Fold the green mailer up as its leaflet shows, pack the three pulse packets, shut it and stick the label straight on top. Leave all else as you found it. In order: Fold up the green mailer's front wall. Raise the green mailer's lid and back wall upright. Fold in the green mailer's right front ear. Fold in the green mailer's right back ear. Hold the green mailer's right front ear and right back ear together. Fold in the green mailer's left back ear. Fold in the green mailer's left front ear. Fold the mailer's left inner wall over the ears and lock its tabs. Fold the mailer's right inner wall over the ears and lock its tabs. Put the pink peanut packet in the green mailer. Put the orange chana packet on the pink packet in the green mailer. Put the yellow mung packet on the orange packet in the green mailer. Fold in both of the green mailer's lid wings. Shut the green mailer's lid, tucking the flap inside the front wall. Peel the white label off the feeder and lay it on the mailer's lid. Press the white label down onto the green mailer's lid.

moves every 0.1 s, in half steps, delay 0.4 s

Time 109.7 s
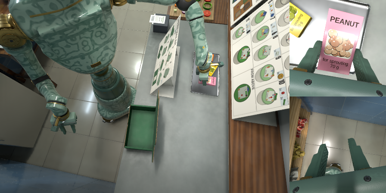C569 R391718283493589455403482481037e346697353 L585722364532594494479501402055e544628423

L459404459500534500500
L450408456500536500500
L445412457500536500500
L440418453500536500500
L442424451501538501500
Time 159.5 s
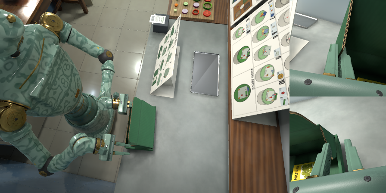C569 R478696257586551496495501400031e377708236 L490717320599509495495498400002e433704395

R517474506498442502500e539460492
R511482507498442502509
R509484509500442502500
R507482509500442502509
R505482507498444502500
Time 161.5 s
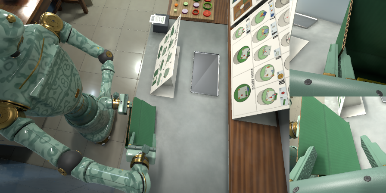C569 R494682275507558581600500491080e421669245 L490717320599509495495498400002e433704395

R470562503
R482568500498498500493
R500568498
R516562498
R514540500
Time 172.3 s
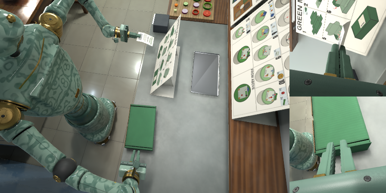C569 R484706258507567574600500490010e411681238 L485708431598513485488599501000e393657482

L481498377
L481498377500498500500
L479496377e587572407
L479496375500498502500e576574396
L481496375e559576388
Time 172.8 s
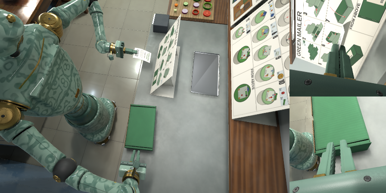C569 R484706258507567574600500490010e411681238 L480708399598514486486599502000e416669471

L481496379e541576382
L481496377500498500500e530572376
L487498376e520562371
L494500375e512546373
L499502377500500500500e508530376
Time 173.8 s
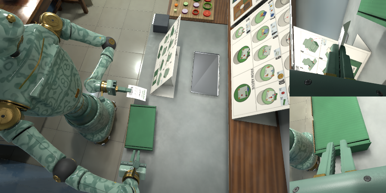C569 R484706258507567574600500490010e411681238 L474708333598516490484599502000e437701409

L509504376500502502500e479464383
L509504384500502502500e472460388
L506502428
L503500476
L502498500498502500500
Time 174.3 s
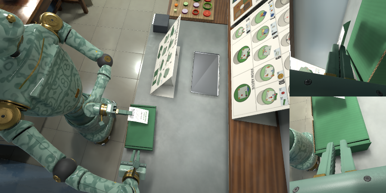C569 R484706258507567574600500490010e411681238 L477710300598517491483599502000e433696376

hold
hold
hold
hold
L502500502
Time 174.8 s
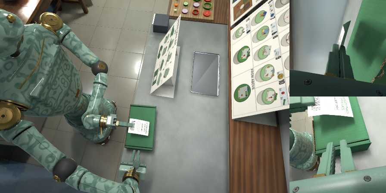C569 R484706258507567574600500490010e411681238 L478710291598517491483598501000e430692367

L502502502
hold
L500500500
hold
hold
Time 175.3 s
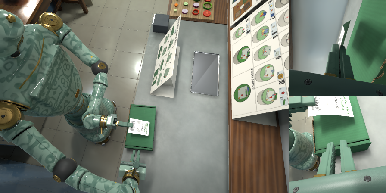C569 R484706258507567574600500490010e411681238 L478710290598517490483599501000e430692367

Le508488499
Le517470494
Le521454490
Le522448486
L498500500e518446484
Le512452483
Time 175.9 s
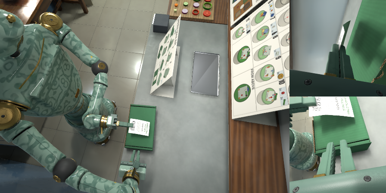C569 R484707258507567574600500490010e411681238 L478711290598517490483599501000e432690367

hold
hold
hold
R514510538 L504512502
R530520576500500498503 L508526503
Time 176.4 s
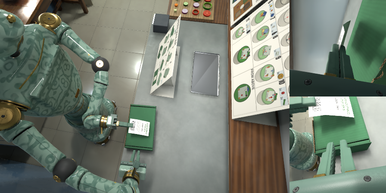C569 R484706258507567574600500490010e411681238 L478710290598516490484599501000e436678363

R536524594 L506534503502500502500
R534524592 L500534502502500504500
R529526582500500500500 L492534501501500506500e490524503
R522532571 L490532501499500508500
R514538560 L494522501499500506500
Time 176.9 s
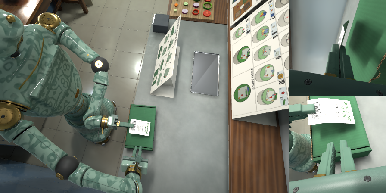C569 R488709268507567574600500491013e414684244 L479714291598517491483599501000e435680363

R507542545
R501538524
R499530508
R500518500
hold
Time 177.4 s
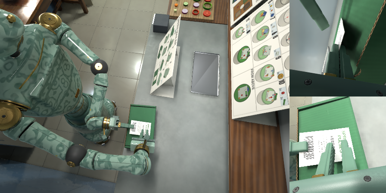C569 R494718287507567574600500491013e418689254 L478722291597522491478598502000e433684363

hold
hold
R498500500
R498504500
R498508500
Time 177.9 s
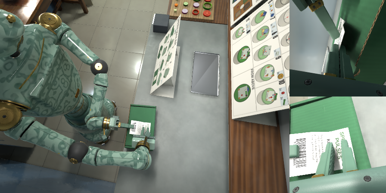C569 R494724289507567574600500491013e418690256 L478722291597522491478598502000e433684363

R498510500
hold
hold
L498498502500500500514
hold
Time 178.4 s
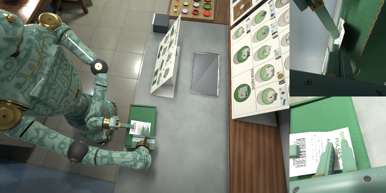C569 R494724289507567574600499491013e418690256 L478722291597522491478598502000e433684363

L500500500
hold
L490498501
L470494503
L457492505
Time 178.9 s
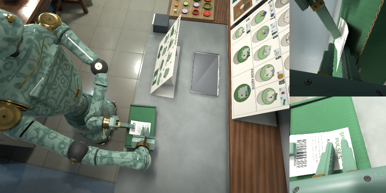C569 R494724289507566574600499491013e418690256 L478721291597522491478598502014e433684363

L453490509
L465484524500500500510
L482474552
L496464576500498500520e535512570
R500510502 L503458585
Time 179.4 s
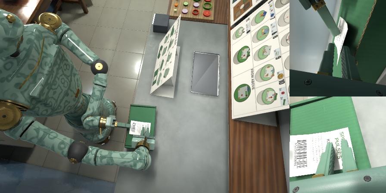C569 R494724289508566574600499491013e418690256 L471720292597522490478597502014e432687365

L505456587500498498510
L507458587
R498508500 L506468571
L504482537e506500533
Le503496506
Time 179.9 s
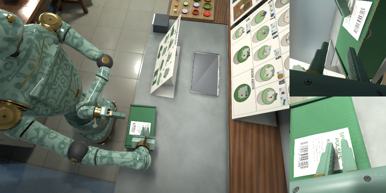C569 R494724289508566574600499491013e418690256 L467712308597523490477597502044e439691383

R498510498
R498510500
R494510501498498502518
R488510501
R484510500498500500524
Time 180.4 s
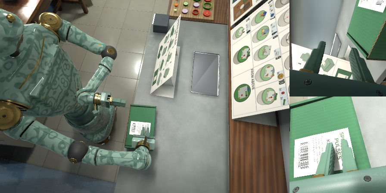C569 R494724289508566574600499491013e418690256 L468706319597522491478597502044e441692391

R482510502
R482510502498500500519
R482510502498500500500
R484510502498500498510
R486510500497500494500
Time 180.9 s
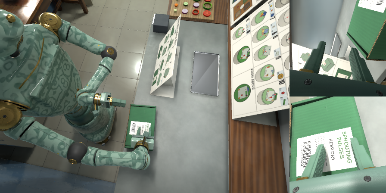C569 R492724289508566574600498491049e415693254 L468706319597522491478597502044e441692391

R490510501497500494504
R492510501
R496510500498498502504
R496510500499498510500
R496510500499500512500
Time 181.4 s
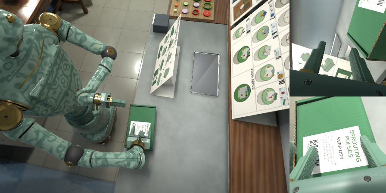C569 R488724290511567574599494491082e410697252 L468706319597522491478597502044e441692391

R498508500499500508500
R498510500499500506500
hold
hold
R491480487 L502488536500500500522
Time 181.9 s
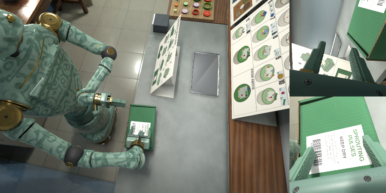C569 R487724290507567574600499491086e412696252 L468706319597522491478597502044e441692391

R483448472497500506509 L504474571500500500540
R476428463 L504468589498500500540e511496586
R466430458500500502511 L502468589500500500533e509488585
R459436453 L505468587e507484583
R457438451502500500508 L505470581e503484579
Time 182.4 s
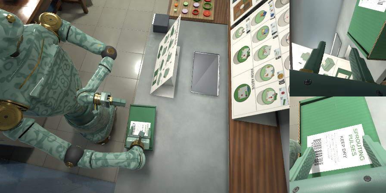C569 R487721288506567574600501491086e411694249 L468705324597523491478597502062e442693398

R457438451 L502480553e499490550
R459440455 L502490522e498496518
R473462471 L500498504e498500502
R489488489500498502500
hold
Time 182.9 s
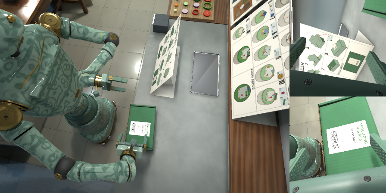C569 R477704276506567574600501490110e404688235 L469697346597523490477597502110e444689418

R500498502
hold
hold
hold
hold
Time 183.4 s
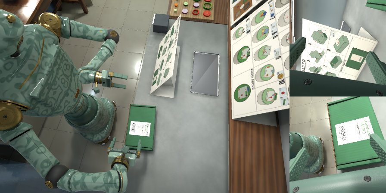C569 R473698271505567574600502491110e402686232 L469697347597523491477597502110e444688419

hold
hold
hold
hold
hold
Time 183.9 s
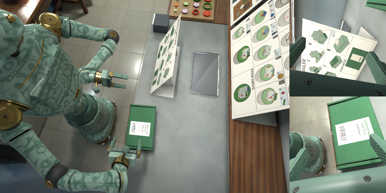C569 R473698271505567574600502491110e402685232 L469697347597523491477597502110e444689418

hold
hold
hold
hold
hold
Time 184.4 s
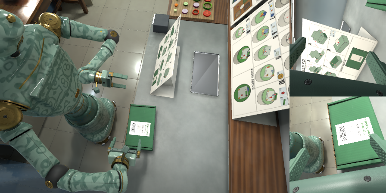C569 R473698271505567574600502491110e402685232 L469697347597523491477597502110e444689418

done
